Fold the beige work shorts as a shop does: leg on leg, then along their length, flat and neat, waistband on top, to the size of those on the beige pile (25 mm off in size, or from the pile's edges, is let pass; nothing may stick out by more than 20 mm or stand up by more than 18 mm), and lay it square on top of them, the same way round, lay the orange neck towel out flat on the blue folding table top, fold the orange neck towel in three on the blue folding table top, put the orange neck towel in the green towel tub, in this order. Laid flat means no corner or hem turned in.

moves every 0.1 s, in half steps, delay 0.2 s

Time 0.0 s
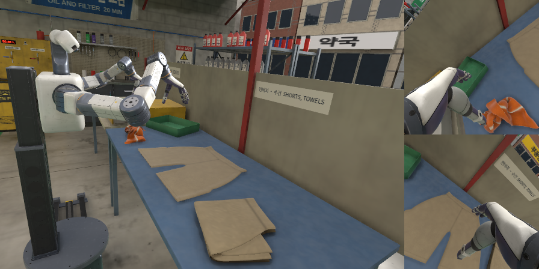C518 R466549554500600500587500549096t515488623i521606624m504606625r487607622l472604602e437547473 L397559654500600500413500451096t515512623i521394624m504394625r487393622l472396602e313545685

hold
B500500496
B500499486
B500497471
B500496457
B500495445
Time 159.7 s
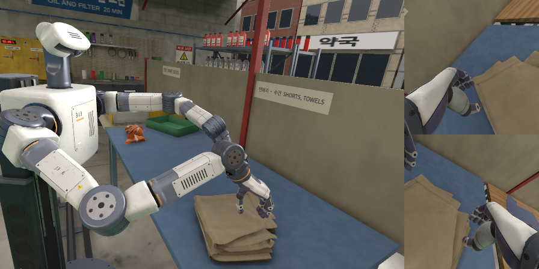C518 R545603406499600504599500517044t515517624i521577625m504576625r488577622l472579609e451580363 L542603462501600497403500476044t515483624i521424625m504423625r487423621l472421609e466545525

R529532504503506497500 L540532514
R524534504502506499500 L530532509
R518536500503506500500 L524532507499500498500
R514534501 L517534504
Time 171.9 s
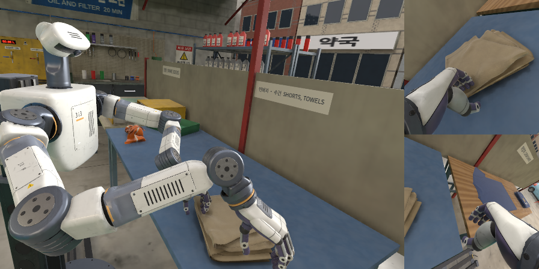C518 R537592352500600500598500478044t515517624i521576625m504577625r488577622l472579609e437569339 L503627433502600495403500475044t515482624i521423625m504424625r487423621l472421609e466567511

L487436513501504502500m500500501
L478434523504506502500
L463432543504506502500
L450436562507510502500
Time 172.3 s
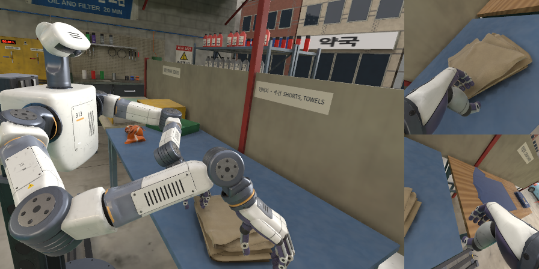C518 R537592352500600500598500478044t515517624i521576625m504577625r488577622l472579609e437569339 L501620434501600495403500477043t515482624i521424625m505424625r487423621l472421609e466563513

L443446575507512502500
L440454578504512502500e488478583
L443464575503512500500e483486581
L445474571501512502500
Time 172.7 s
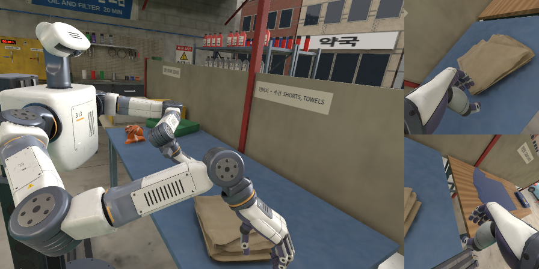C518 R537592352500600500598500478044t515517624i521576625m504577625r488577622l472579609e437569339 L492607445500600499402500483043t515482624i521424625m505424626r487423621l472421609e466555525

L453482562501510502500
L462488549501508502500
L476494530
hold
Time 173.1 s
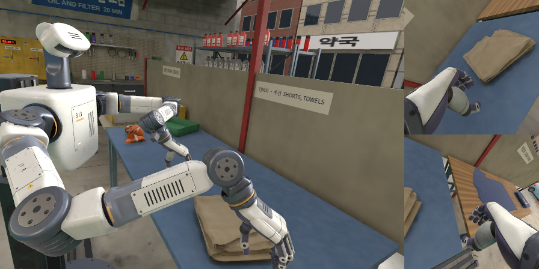C518 R537592352500600500598500478044t515517624i521576625m504577625r488577622l472579609e437569339 L481601459500600500400500490043t515482624i521424625m505424626r487423621l472421609e463553540

hold
hold
hold
hold
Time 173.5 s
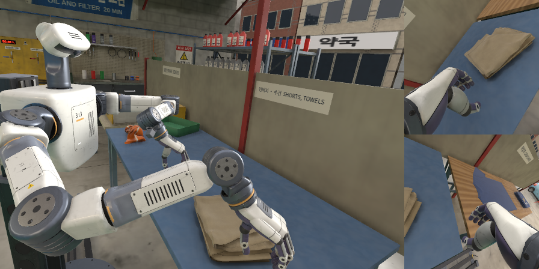C518 R537592352500600500598500478044t515517624i521576625m504577625r488577622l472579609e437569339 L478600463500600500400500492043t515482624i521424625m505424626r487423621l472421609e461552544

B499502505
B497504513
B495507522
B494511532
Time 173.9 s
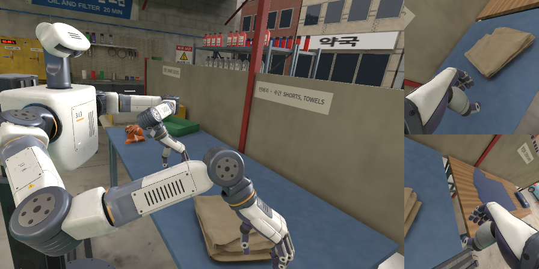C518 R538592352500600500598500479044t515517624i521576625m504577625r488577622l472579609e437569340 L478600463500600500400500492043t515482624i521424625m505424626r487423621l472421609e461552545

B493515541
L501500504 B491518549
B490521555
B489524563
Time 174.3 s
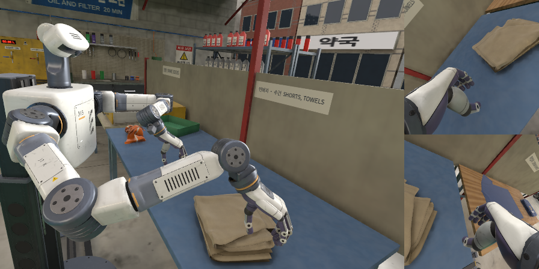C518 R544592373500600500599500488044t515517624i521576625m504577625r488577622l472579609e445569351 L475600478500600501401500483043t515482624i521424625m505424626r487423621l472421609e450552558

B489527569
B491530573
B492533576
B493535580
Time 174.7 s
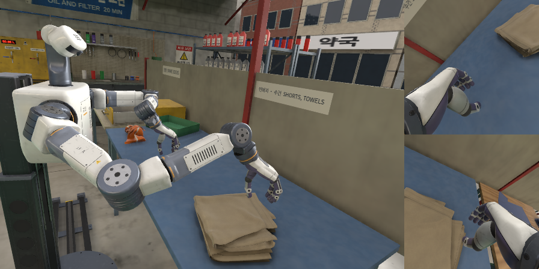C518 R551592418499600500600501506044t515517624i521576625m504577625r488577622l472579609e458569378 L464600508500600500406500465043t515482624i521424625m505424626r487423621l472421609e424552582

B495536581
B497536581
B499536581
B502535580
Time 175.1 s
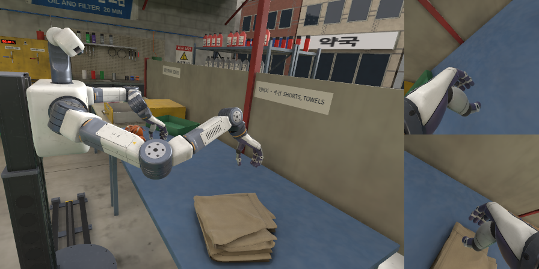C518 R551592479499600500596501529044t515517624i521576625m504577625r488577622l472579609e470569418 L445600547500600500417500444043t515482624i521424625m505424626r487423621l472421609e389552608

B504533576
B505531572
B506528568
B507525562
